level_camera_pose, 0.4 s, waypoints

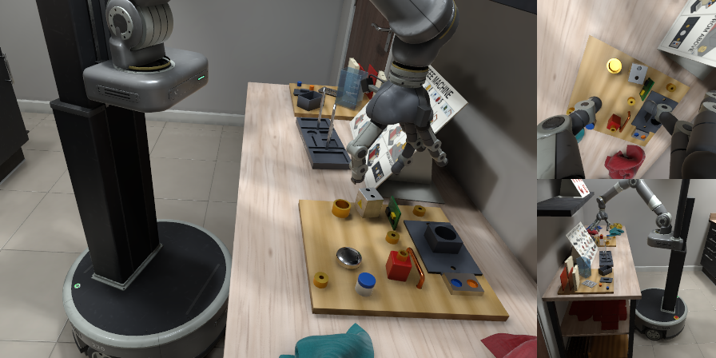R 254 368 619, 2 100 1, 92 -3 40, 71, tips 0 -55 176, 30 123 158, 0 39 178, -30 123 158. Base. Camera 1329, 4 55 83, 100 -8 0
R564592405502600501592497540071t500500500i500500500m500500500r500500500 B500500500

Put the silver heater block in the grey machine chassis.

R567606416503600501597497524058t500512499i500500499m500489498r500500499 B500500501
